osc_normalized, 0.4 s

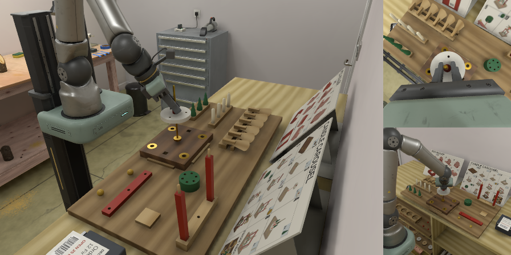R 481 -20 1019, 42 38 -83, 64 -77 -3, 18. Base. Camera 903 -687 1381, -42 77 -48, 88 48 -1

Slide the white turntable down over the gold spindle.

[-0.001, 0.027, -0.395, 0.000, 0.000, 0.000, 1.00, 0.000, 0.000, 0.000]
